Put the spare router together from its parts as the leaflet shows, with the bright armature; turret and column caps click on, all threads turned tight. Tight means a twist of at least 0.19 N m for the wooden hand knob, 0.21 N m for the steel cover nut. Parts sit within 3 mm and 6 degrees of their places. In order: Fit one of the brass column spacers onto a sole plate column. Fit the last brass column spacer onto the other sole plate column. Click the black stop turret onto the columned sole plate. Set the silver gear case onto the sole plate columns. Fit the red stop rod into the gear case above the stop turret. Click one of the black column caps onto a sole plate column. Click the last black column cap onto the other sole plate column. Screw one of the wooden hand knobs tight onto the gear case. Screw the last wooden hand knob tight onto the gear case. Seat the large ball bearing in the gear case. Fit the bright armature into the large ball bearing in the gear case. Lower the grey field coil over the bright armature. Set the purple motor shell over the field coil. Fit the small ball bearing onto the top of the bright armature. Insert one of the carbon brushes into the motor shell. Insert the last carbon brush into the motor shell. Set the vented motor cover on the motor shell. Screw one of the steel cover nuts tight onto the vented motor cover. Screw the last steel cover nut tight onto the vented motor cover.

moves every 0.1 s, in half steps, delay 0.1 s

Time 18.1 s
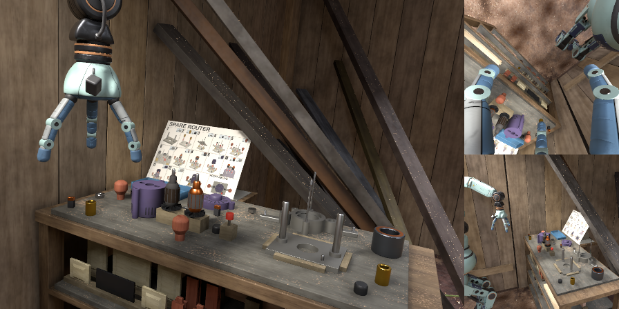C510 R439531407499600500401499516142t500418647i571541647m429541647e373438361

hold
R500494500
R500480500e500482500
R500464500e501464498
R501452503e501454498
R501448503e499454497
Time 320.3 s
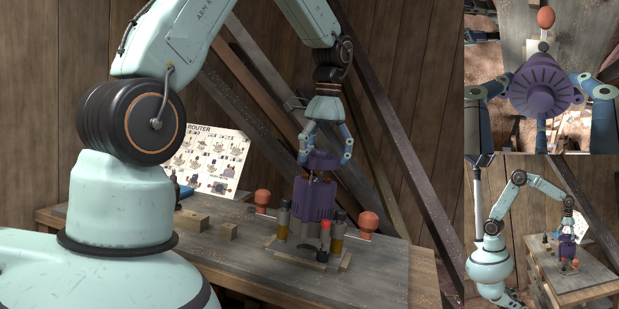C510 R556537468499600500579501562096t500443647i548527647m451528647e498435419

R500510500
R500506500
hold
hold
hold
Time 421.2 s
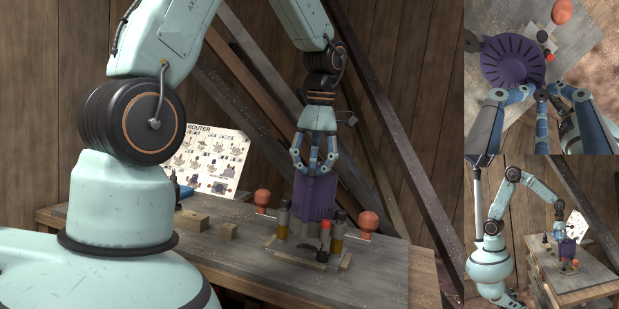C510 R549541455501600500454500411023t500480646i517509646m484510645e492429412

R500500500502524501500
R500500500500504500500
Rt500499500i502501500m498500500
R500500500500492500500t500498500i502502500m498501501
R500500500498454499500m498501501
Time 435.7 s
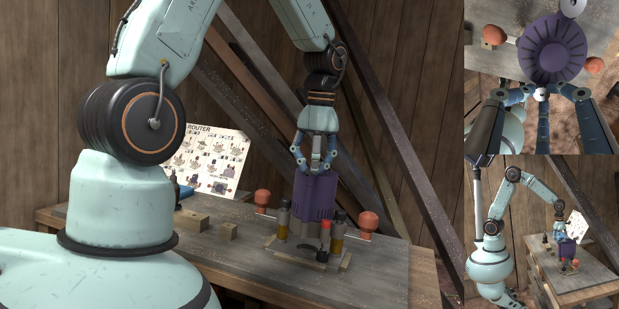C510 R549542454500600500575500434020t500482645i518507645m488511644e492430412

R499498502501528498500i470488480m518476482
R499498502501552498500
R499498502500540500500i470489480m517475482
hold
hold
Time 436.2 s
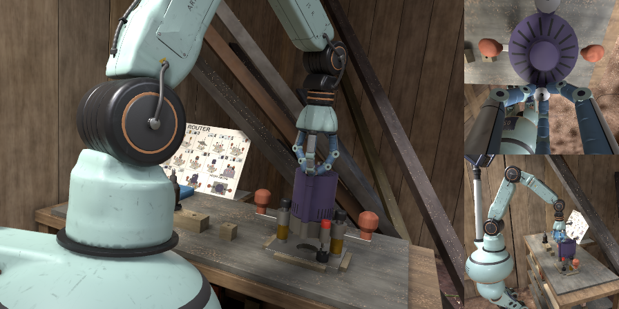C510 R549542455500600500557500418020t500482645i518507645m488511644e492430412

R499498502500528500500
R500498500500550500500t501522487i470490480m517474482
R500498500500538500500
R500498500500516500500
Rt501522487i469491480m516473482
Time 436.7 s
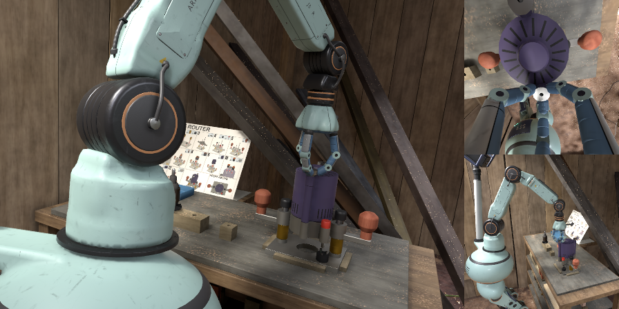C510 R549542455500600500537500407020t500481645i517507645m488511644e492430412

hold
Rt501523488i469491481
R499498502t501523488m515472483
Rt501523487i470491481m515472482
Rt501523487
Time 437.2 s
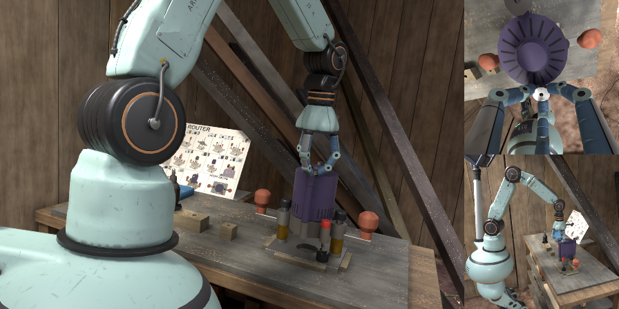C510 R549542454500600500536500407020t500481645i517508645m487510644e492430412

R499498502500518500500t501523487i470491481
R499498502500544500500t501523487m515472482
R499498502500546500500t501523487
R499498502500526500500t501523487
Rt501523487m515471482
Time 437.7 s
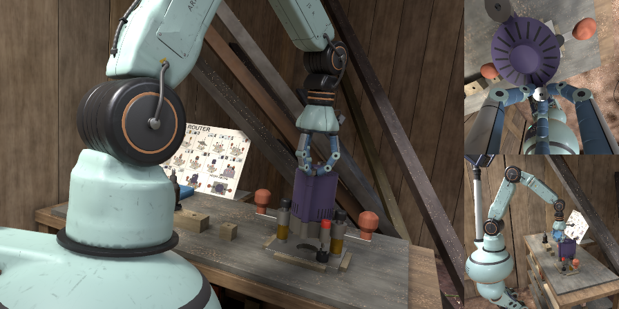C510 R549542455500600500515500401020t500481645i516508645m487510644e492430412

R500498500t502523487
Rt502523487i470491481m514471482
Rt502523487
Rt502523487
Rt501511495i484494492m511494494
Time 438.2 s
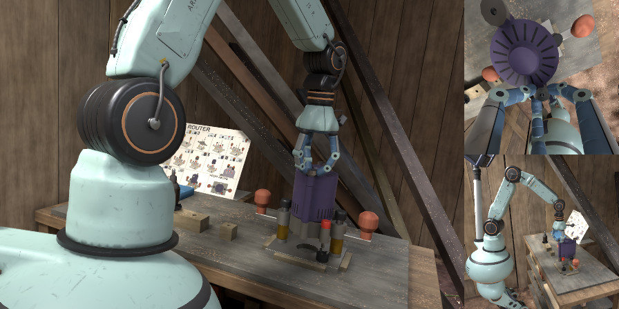C510 R549542455500600500512500401018t500484644i515511645m485491640e492430412

Rt500495502i502497500m497518507
Rt500491503i506498501m494519508
Rt500490502i507500500m492519507
Ri504499500
Ri502497499m494514505
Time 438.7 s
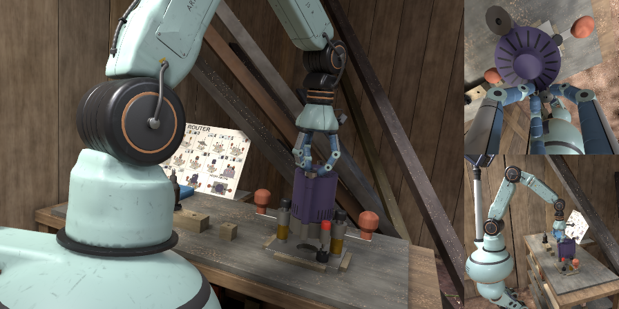C510 R549541455500600500511500401024t500478646i518514645m485496640e492429412

Ri502497500m496513504
Ri501498500m498512504
Rm499512504
Rm499512503
Rm500513503
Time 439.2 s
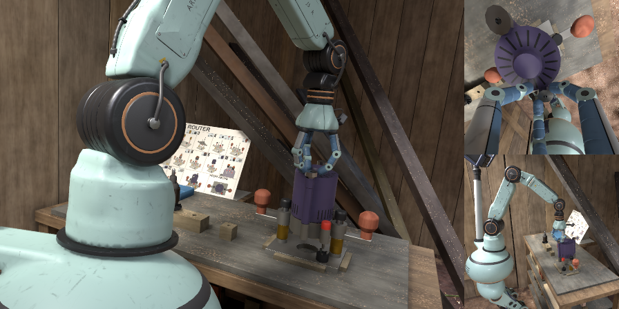C510 R549541455500600500511500401029t500476646i520511645m479506644e492429411

Rm503508500
Rt500499501i501501501m499500500
Rt500498501i502502501m498497500
R500494500m497496501
R500484500m498498500
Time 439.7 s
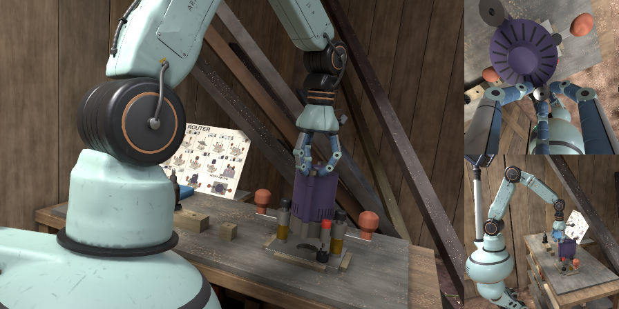C510 R549541455500600500511500401034t500475646i521512646m479514646e492430411

R495466497t500499500
R485446490i501501500m499500500
R468436479
R446436466
R437448461
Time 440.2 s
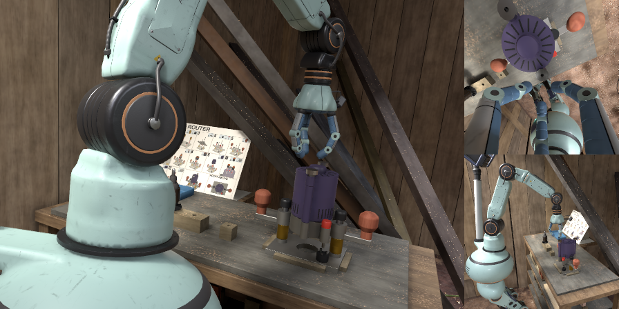C510 R544529451500600500511500401036t500474646i523513646m478513646e485426406

R440464463
R456486471
R475506483
R489512495
R497508501499500502500
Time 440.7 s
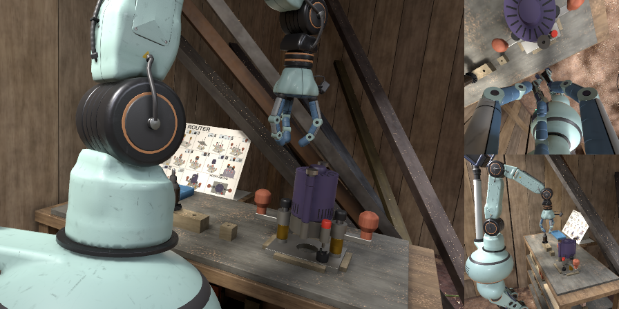C510 R533524444500600500511500401036t500474646i523513646m477513646e472421396

R500502500
hold
hold
hold
hold
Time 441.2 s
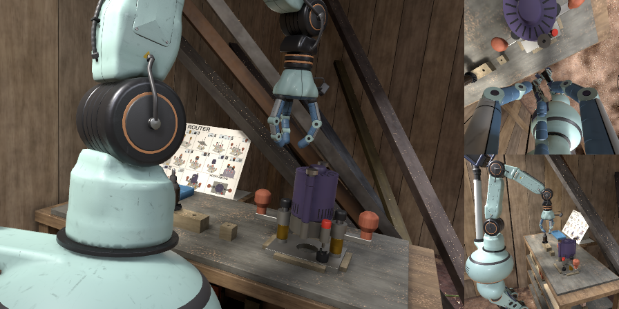C510 R532524444500600500511500401036t500474646i523513646m477513646e472421396

hold
hold
hold
hold
hold
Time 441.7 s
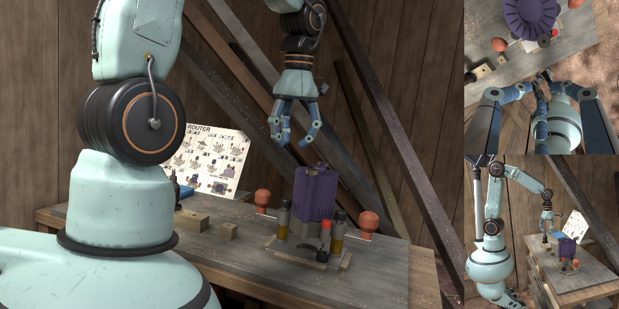C510 R533524444500600500511500401036t500474646i523513646m477513646e472421396

done
